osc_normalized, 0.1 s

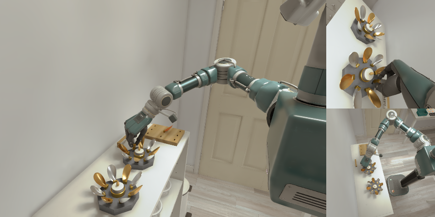R 566 -97 60, 25 -15 -96, 40 92 -4, 2, tips 17 35 124, 17 59 125, 6 45 63, -10 43 56, -22 42 51. Camera 192 500 490, 37 -86 -36, -91 -41 6

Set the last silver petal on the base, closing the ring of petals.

[0.002, -0.001, -0.013, -0.027, -0.004, 0.000, 1.00, 0.000, 0.000, 0.000, 0.000, 0.000, 0.000, 0.000, 0.000, 0.000, 0.000, 0.000, 0.000, 0.000, 0.000, 0.000]
